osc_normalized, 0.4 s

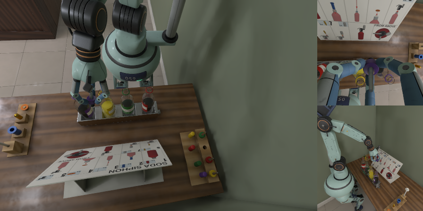R 335 -141 321, 32 -16 -93, -44 -90 0, 23, tips 0 -18 146, 18 10 145, -17 9 144. Base. Camera 613 -6 811, -43 15 -89, 12 99 10

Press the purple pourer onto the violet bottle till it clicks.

[-0.124, -0.180, -0.032, 0.151, 0.126, -0.395, 0.88, 0.006, -0.002, -0.003, 0.000, 0.000, 0.000, 0.000, 0.000, 0.000, 0.000, 0.000, 0.000]
